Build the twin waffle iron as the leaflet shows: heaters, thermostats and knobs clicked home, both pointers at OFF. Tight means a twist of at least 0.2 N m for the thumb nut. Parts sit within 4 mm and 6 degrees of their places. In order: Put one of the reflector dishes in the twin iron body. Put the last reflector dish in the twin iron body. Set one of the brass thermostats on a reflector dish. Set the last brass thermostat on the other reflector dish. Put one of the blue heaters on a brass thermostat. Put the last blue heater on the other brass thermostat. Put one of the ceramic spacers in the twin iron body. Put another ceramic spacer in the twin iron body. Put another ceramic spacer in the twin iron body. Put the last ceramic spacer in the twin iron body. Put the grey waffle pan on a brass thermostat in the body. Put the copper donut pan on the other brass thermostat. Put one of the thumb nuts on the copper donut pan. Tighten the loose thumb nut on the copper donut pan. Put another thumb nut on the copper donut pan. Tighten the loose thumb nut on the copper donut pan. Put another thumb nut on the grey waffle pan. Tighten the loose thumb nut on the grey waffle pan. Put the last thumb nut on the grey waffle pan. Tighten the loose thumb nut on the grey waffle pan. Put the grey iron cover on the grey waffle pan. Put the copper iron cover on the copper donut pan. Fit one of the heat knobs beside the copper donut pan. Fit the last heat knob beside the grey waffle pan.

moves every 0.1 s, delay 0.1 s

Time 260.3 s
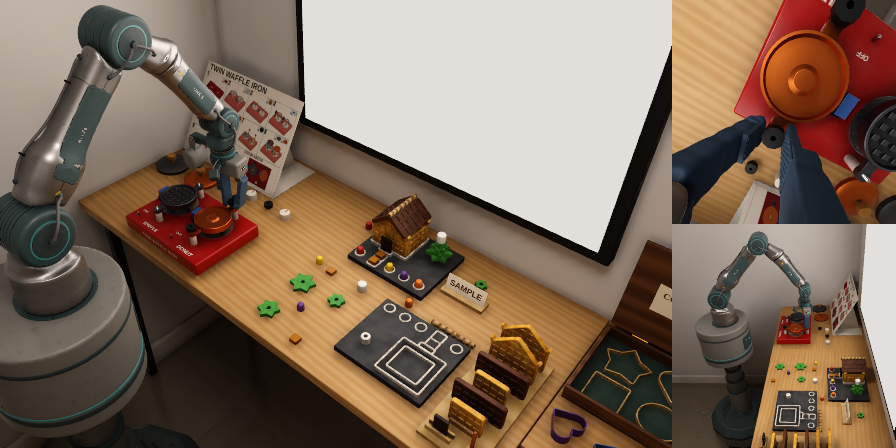C540 R433768587500600500413500550024e396630540

R501499503500525499500
R503499505500548499500
R505499505500562499500
R506499504499565499500
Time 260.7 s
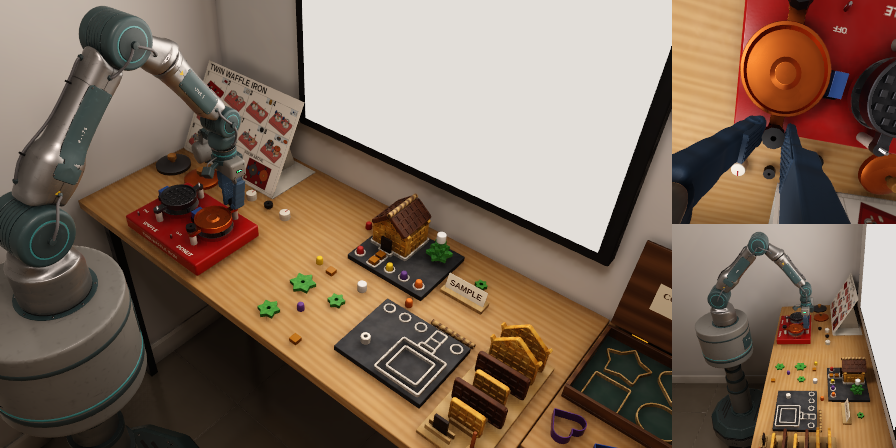C540 R434768588500600500451500587023e397630540

R507499502499565499500
R507499501499565499500
R507499499499565499500
R507499497499565499500
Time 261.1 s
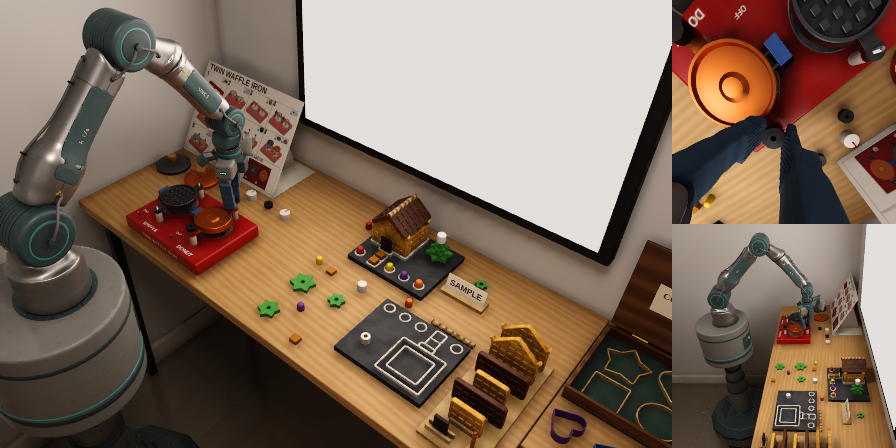C540 R436768589499600500537500593024e398631540

R506499495499564499500
R505499494498564500500
R504499493498565500500
R502499492498564500500
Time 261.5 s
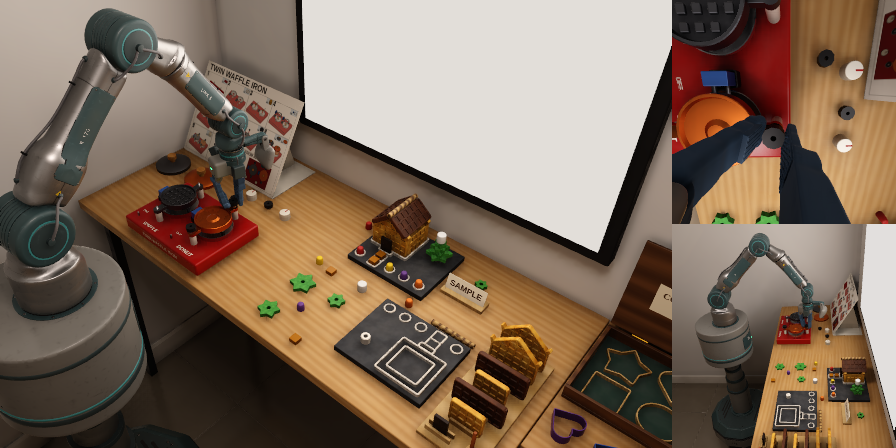C540 R438768587500600501595500530023e399631539

R500498491499564500500
R499498491499560500510
R500498493499539500509
R502497495499516500500
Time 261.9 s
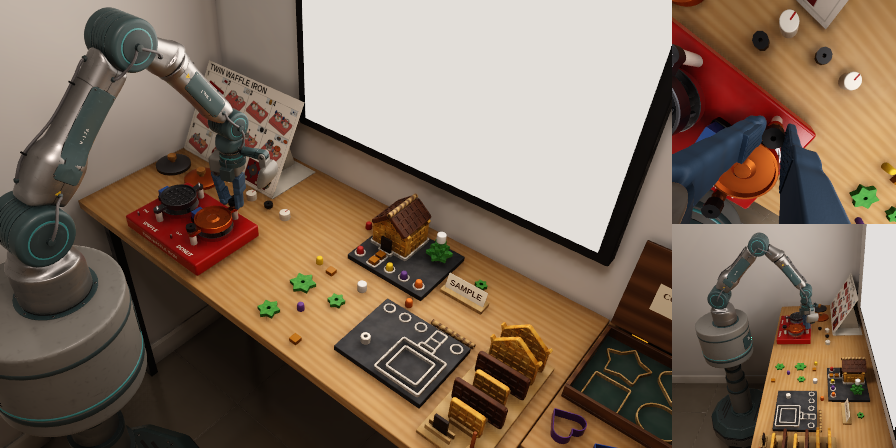C540 R439768585500600501589500454031e399630538

hold
R500498499499496500500
R500499502500475500500
R501499506500452501500
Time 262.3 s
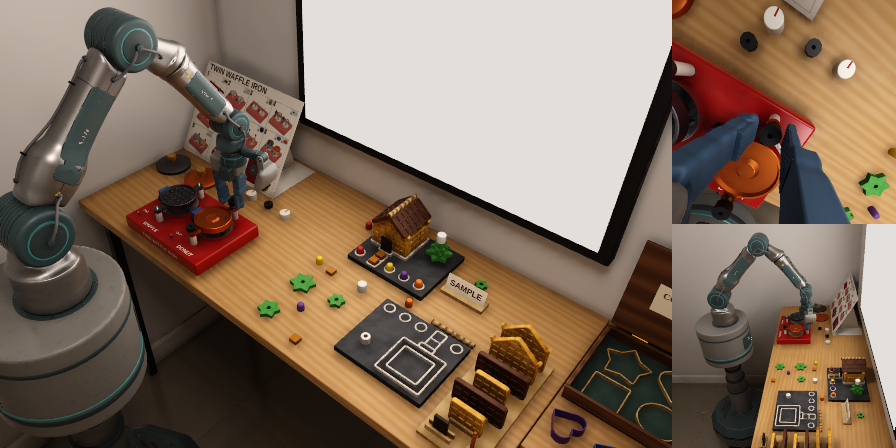C540 R439767584500600500593500463033e399630538

R500499508500439501500
R499499508500436500500
R496499507501436500500
R495498506501436500500
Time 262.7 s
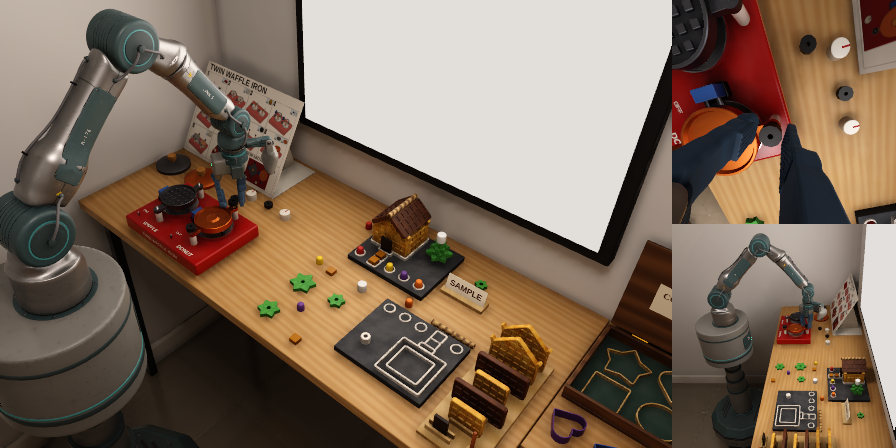C540 R439767588500600499588500547033e399632540

R493498505501437501500
R492498504501437501500
R492499502500437501500
R491499500500436500500
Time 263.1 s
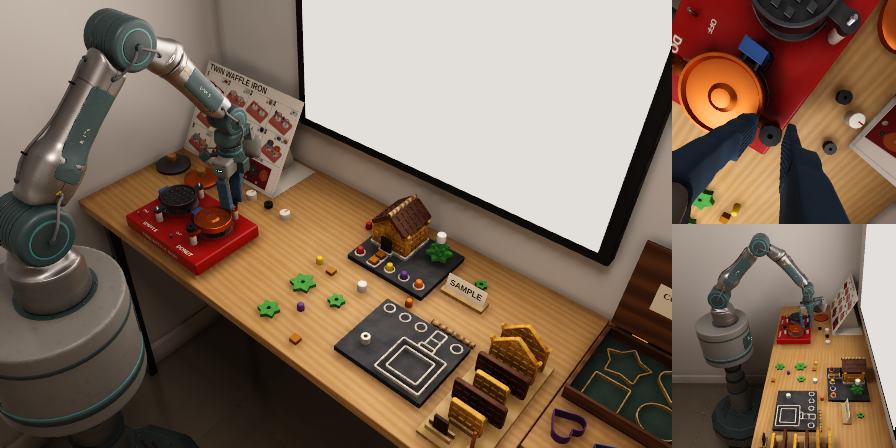C540 R436767590500600499520501598033e397631541

R491499498501436500500
R491499496501436501500
R492499494500437501500
R494499494500441500478
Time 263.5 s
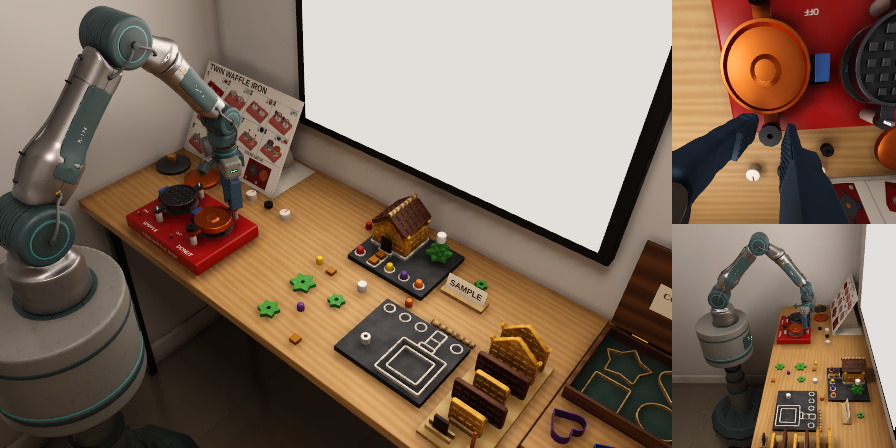C540 R433767589500600500436500577033e396630540

R497499495500461500500
R500500496
R502500498500497501500
R500499501500504500500
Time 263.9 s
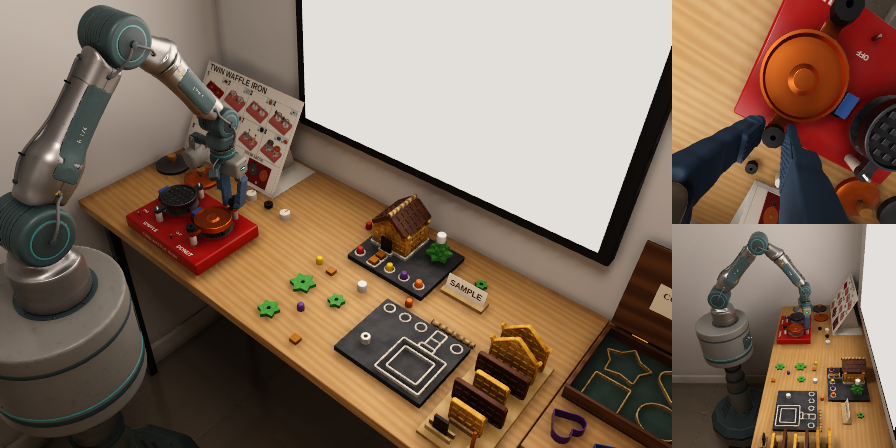C540 R433768587500600500413500550024e396630540

R501499502500525500500
R503499504500548499500
R505499505499562499500
R506499504499564499500
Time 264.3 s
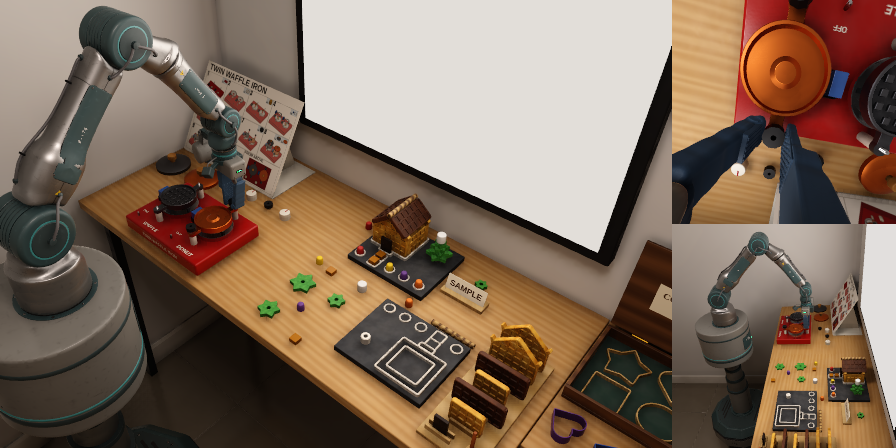C540 R434768589500600500451500587024e397631540

R506499502500565499500
R507499500500565499500
R507499499499565499500
R507499497499564499500
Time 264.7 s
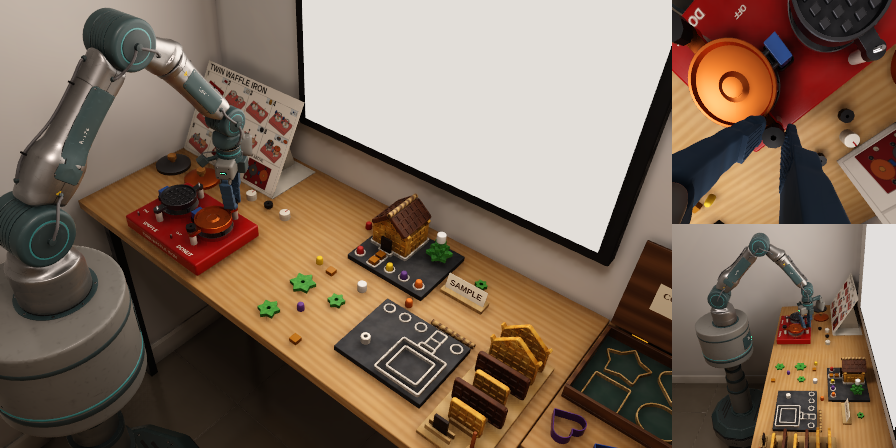C540 R437768589500600500537500593024e398631540

R506499495499564499500
R505498494499565499500
R503498493499565500500
R502498492499564500500
